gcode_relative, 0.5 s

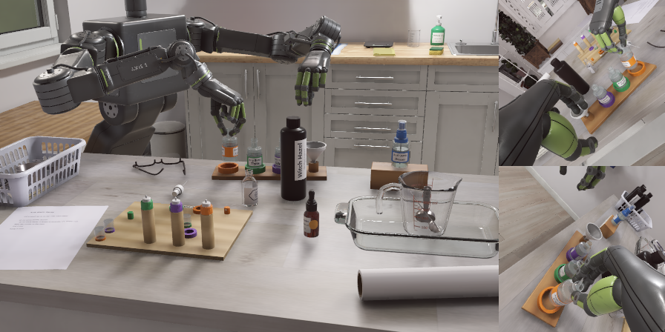R 482 -158 122, 2 1 -100, 83 56 2, 6, tips 15 36 124, 24 60 125, 6 54 125, -10 42 56, -22 42 51. L 579 59 166, 5 -20 -98, -23 95 -21, 46, tips 15 -16 124, 24 -77 125, 6 -77 125, -10 -41 66, -21 -39 60. Base. Camera 1357 -1278 512, -56 76 -32, 81 58 -3

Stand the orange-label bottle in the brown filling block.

T1 G91 G1 X-0.7 Y-3.1 Z-0.6 A1.0 B-1.1 C-0.1 S0.0
T1 M100 (index) 0.1 -1.6 -0.2
T1 M100 (middle) 0.1 1.1 0.4
T1 M100 (ring) 0.5 1.5 -0.6
T2 G91 G1 X-0.3 Y-0.3 Z0.2
